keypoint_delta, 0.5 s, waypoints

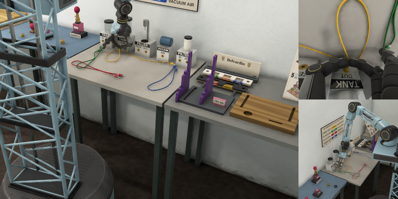R -154 795 1909, -9 98 19, -94 -14 30, 0, tips 0 -11 158, 30 94 176, 0 9 161, -30 95 176. Camera 830, 1 52 86, 100 -3 0

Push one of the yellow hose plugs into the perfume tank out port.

R498500497502500504502500504t500508495i500498501m500484491r500496501
